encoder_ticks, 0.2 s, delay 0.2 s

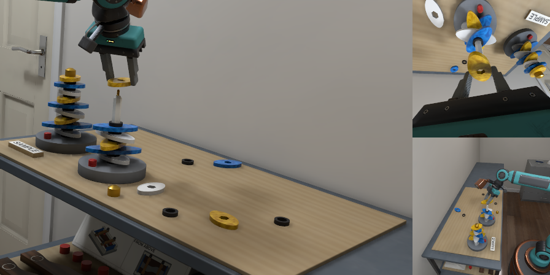R joints -1 -12 100 20 69 -45, 614 82 226, 37 33 -87, -67 74 0, 45. Base. Camera 61 -1079 417, 55 80 -23, 84 -54 11
2037,1912,3190,2281,2835,1540,45,0,0,2048

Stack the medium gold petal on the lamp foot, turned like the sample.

2043,1910,3222,2305,2824,1484,34,0,0,2048
